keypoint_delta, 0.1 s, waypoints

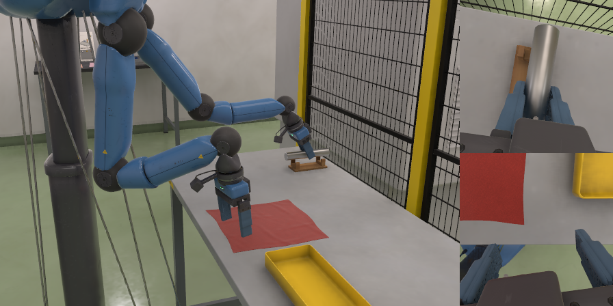R 12 584 1166, 10 99 6, 48 0 -88, 94. L 300 626 1837, 45 88 15, 31 0 -95, 29. Base. Camera 687, 0 32 95, 100 1 0

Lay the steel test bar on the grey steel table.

R498500499501500500499499498 L462489447492500510517500456 B500499500
